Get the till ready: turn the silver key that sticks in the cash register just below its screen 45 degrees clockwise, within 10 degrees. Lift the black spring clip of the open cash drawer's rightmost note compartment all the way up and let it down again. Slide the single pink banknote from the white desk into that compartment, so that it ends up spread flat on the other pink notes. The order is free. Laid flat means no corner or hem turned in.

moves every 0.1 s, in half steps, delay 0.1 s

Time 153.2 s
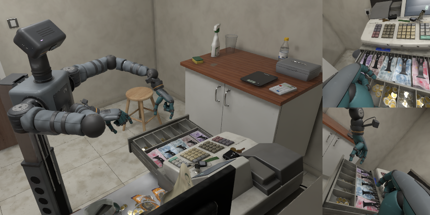C530 R450672505542590511587456523048t515504624i515589626m506544574r490540566l479539559e438624436 L497682545477591467406489533047t515496624i515411625m506457574r490460566l478461559e426626597

hold
hold
hold
hold
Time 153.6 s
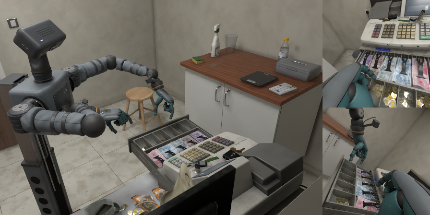C530 R450672505542590511587456523048t515504624i515589626m506544574r490540566l479539559e438624436 L497682545477591467406489533047t515496624i515411625m506457574r490460566l478461559e426626597

hold
hold
hold
hold
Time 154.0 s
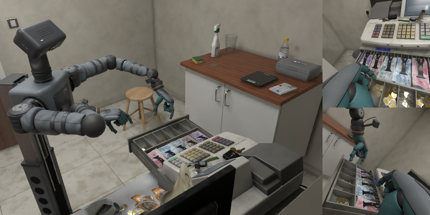C530 R450672505542590511587456523048t515504624i515589626m506544574r490540566l479539559e438624436 L497682545477591467406489533047t515496624i515411625m506457574r490460566l478461559e426626597

hold
hold
hold
hold
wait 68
done
